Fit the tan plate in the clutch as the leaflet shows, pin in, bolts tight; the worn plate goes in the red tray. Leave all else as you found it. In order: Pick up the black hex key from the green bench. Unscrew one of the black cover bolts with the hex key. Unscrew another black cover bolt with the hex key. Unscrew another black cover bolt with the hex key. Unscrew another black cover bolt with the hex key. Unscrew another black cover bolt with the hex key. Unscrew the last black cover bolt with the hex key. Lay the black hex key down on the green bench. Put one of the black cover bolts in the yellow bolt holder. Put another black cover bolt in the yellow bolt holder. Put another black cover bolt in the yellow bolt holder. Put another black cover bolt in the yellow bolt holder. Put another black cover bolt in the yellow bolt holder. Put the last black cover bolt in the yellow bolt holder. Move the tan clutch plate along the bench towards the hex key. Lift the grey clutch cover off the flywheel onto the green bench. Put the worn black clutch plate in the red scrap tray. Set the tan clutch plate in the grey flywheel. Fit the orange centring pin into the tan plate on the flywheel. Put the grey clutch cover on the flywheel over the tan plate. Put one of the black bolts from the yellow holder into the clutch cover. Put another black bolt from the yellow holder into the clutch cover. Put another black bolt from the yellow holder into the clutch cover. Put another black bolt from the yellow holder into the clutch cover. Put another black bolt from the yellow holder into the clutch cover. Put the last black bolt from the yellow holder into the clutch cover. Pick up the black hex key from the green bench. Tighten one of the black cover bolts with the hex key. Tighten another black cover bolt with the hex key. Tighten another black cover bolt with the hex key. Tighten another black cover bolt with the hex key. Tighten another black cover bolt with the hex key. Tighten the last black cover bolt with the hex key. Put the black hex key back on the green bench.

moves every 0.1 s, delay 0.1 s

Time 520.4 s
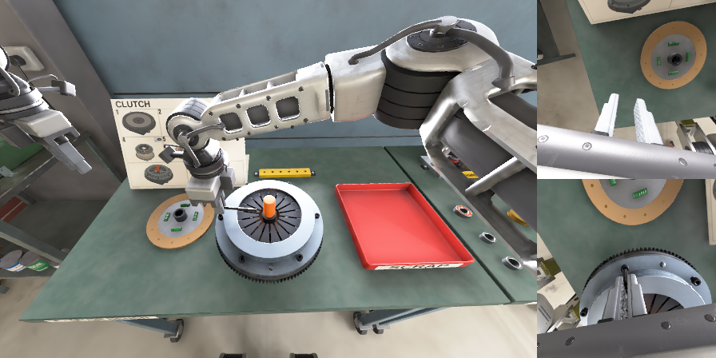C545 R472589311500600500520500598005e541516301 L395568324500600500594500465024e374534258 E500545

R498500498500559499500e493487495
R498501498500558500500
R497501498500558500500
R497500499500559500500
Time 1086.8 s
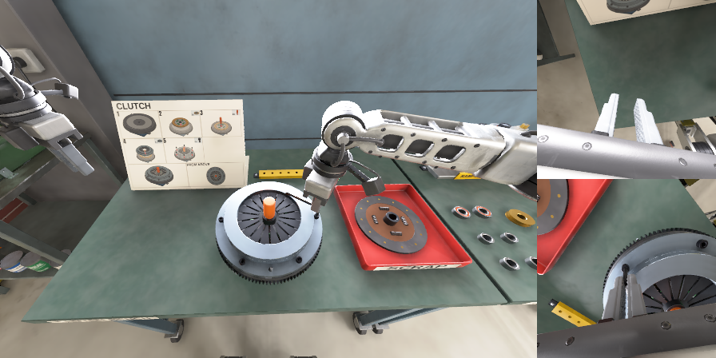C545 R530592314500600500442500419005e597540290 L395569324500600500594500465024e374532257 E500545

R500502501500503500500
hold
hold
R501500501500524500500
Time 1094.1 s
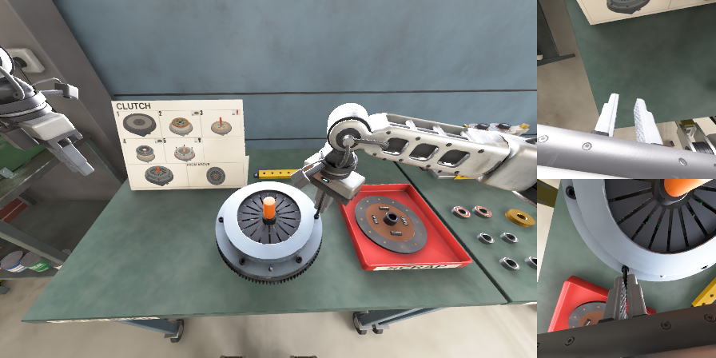C545 R533593314501600500452501588005e600543288 L395569324500600500594500465024e374532257 E500545

R499500497500558500500
R498500497500558500500
R498500497500557501500
R497500497500557501500
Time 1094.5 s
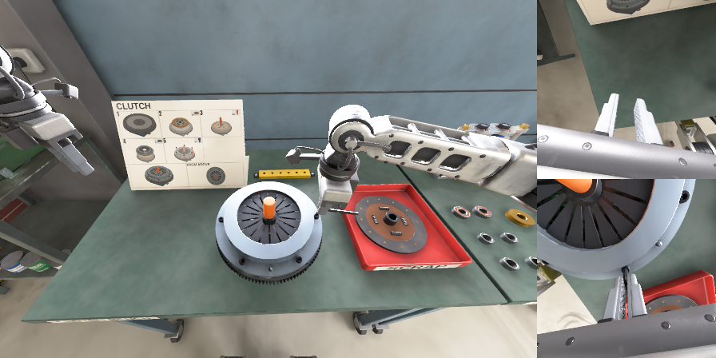C545 R533593312501600500537500593005e600545288 L395569324500600500594500465024e374532257 E500545

R496500498500558500500
R496500499500558500500e498503501
R495500499500558501500e498502501
R495500500501558500500
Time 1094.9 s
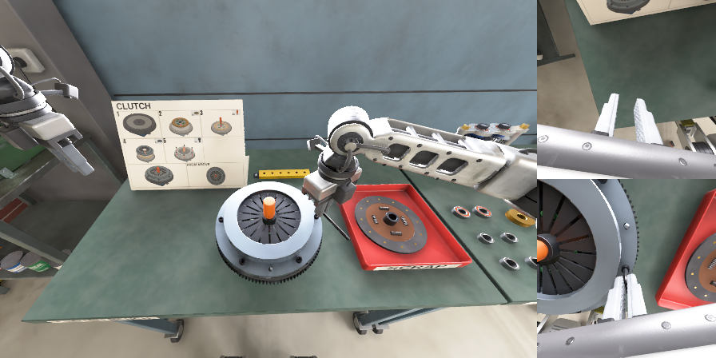C545 R532593311500600500595500532005e599547288 L395569324500600500594500465024e374532257 E500545

R495500501500558500500
R496500502500558501500
R496500503501558501500
R497500503500558500500
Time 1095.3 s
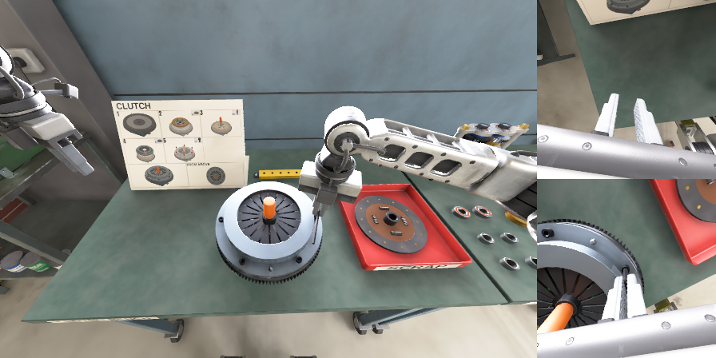C545 R530593311500600500585500447005e597549289 L395569324500600500594500465024e374532257 E500545

R497500504500554500500
R498498503500532500500
R499496501
R499494501501499500500
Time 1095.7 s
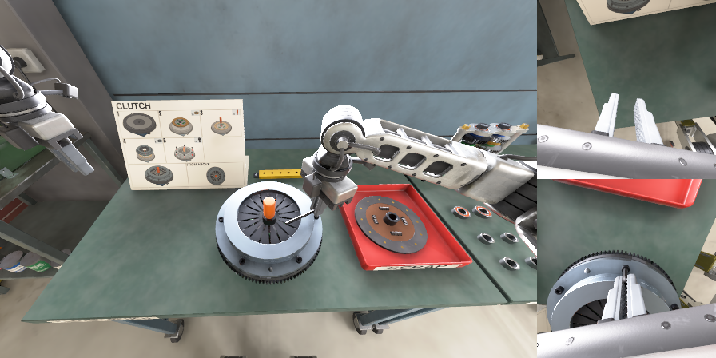C545 R529592312500600499539499408005e596550289 L395569324500600500594500465024e374532257 E500545

R500494500501489500500
R501497498500467500500
R503500497500449500500
R503501498500443500500
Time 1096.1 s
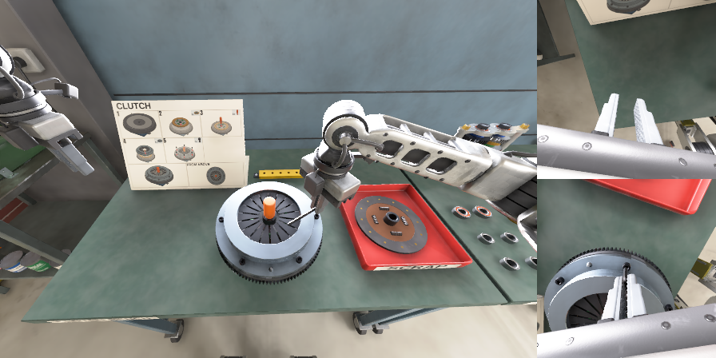C545 R530591312500600500567500426005e597549289 L395569324500600500594500465024e374532257 E500545

R503500499500442500500
R503500499500441500500
R503500499500441500500
R504500500500442500500
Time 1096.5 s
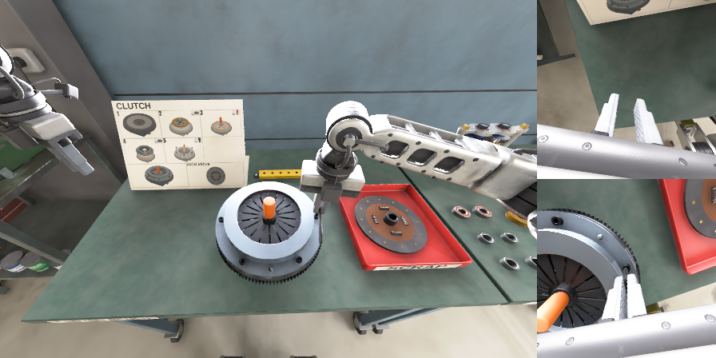C545 R531591311500600500600500505005e598547288 L395569324500600500594500465024e374532257 E500545

R503500501500442500500e504492499
R503501502500442500500
R502500503500442500500
R502500503500441500500
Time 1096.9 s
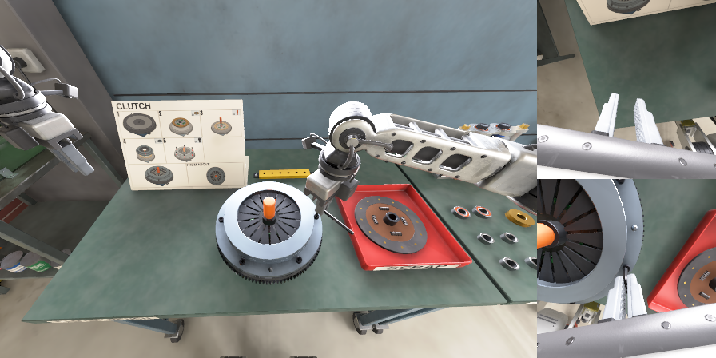C545 R532591311500600500568500573005e600545288 L395569324500600500594500465024e374532257 E500545

R501500504500441500500
R500500504500442500500
R499500503500442500500
R499501503500441500500
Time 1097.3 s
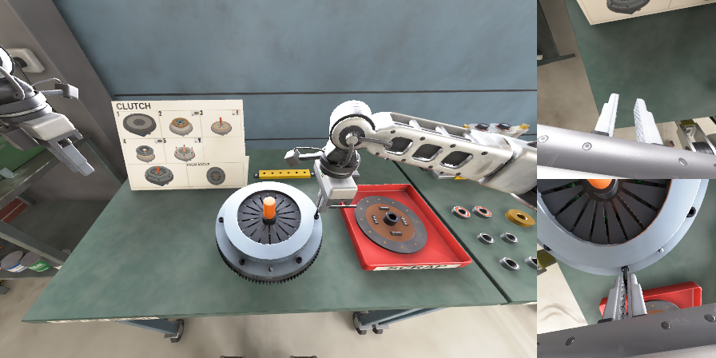C545 R533591313500600500476500597005e600543288 L395569324500600500594500465024e374532257 E500545

R498501503500441500500
R497500502500441500500
R497500501500442500500
R497500501500442500500
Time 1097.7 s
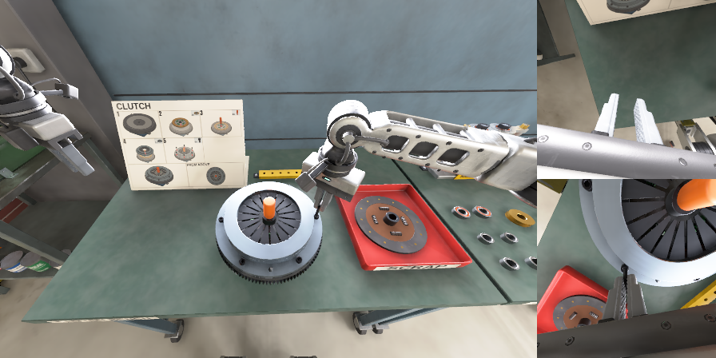C545 R532591314500600500410500543005e599542289 L395569324500600500594500465024e374532257 E500545

R497500501500441500500
R497500500500441500500e499494502
R497500499500442500500
R497500498500442500500
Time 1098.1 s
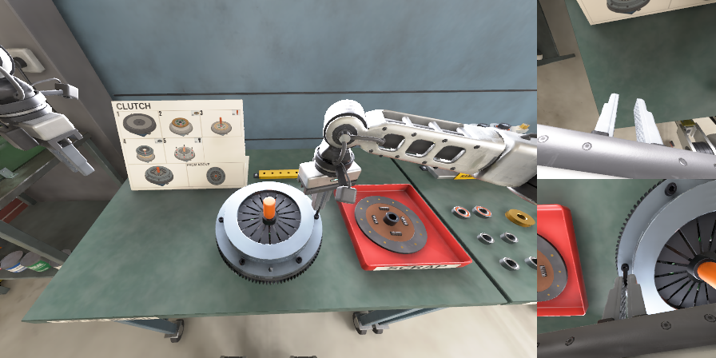C545 R530591314500600500410500457005e598540290 L395569324500600500594500465024e374532257 E500545

R498501498500451500500
R499500499500473500500
hold
hold
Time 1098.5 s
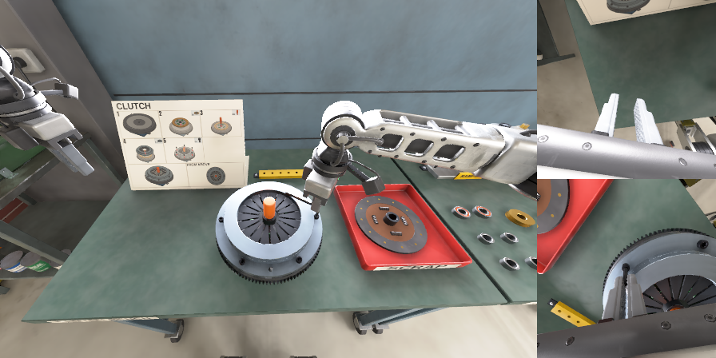C545 R530592314500600500447500415005e597540291 L395569324500600500594500465024e374532257 E500545

hold
R500501500500501500500
R500503500500503500500
R500504500500505500500
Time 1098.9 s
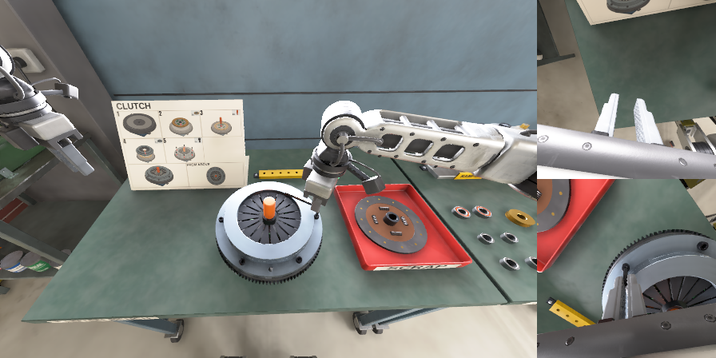C545 R530592314500600500446500416005e597540291 L395569324500600500594500465024e374532257 E500545

R500503500500507501500
R501503501500523501500
R501501502500544500500
R502501502500555500500
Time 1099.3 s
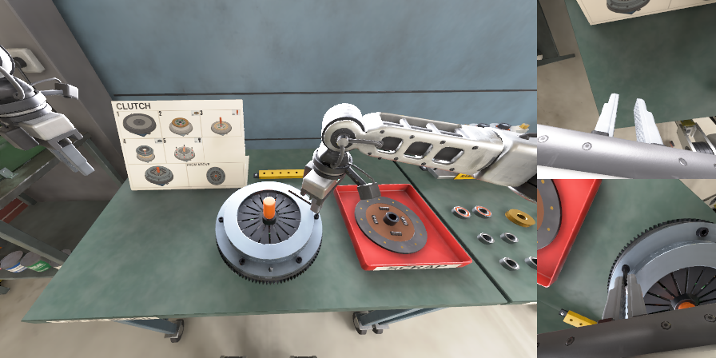C545 R530593314500600500419500442005e598541290 L395569324500600500594500465024e374532257 E500545

R503500501500558500500
R503500500500558500500
R503500499500558500500
R503500499500558500500
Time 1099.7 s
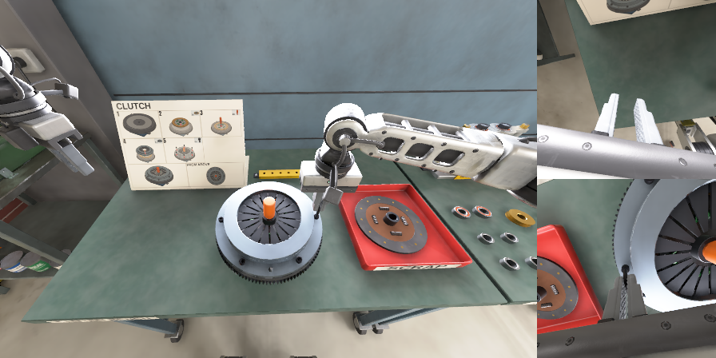C545 R532593314500600500403500525005e599543289 L395569324500600500594500465024e374532257 E500545

R502500498500558500500
R502500497500558500500e502502498
R501500497500558501500
R500500497500558501500
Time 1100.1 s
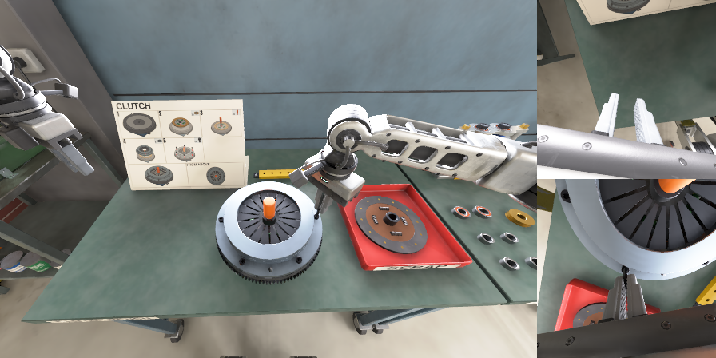C545 R533593314501600500448500585005e599544288 L395569324500600500594500465024e374532257 E500545

R499500496500558500500
R499500496500558500500
R498500497500558501500
R497500497500558501500
